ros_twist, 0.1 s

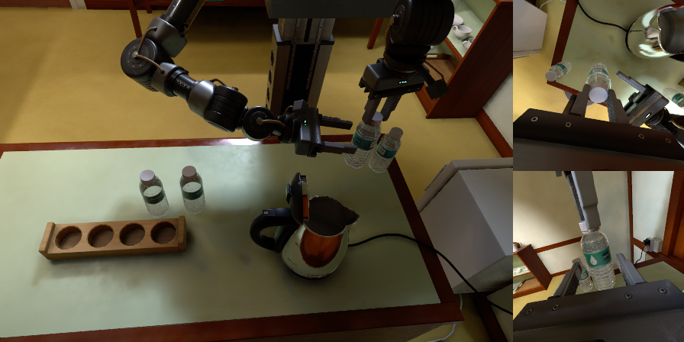R 509 -36 1022, 15 98 -9, 99 -15 0, 64. L 515 4 1091, 0 0 -100, 20 -98 0, 31. Camera 998 -328 1568, -59 11 -80, 10 99 5

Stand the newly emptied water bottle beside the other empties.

right_twist: {linear: {x: 0.015, y: 0.108, z: -0.010}, angular: {x: 0.00, y: 0.00, z: 0.00}}
right_gripper: {position: 0.064}
left_twist: {linear: {x: 0.000, y: 0.000, z: 0.000}, angular: {x: 0.00, y: 0.00, z: 0.00}}
left_gripper: {position: 0.021}
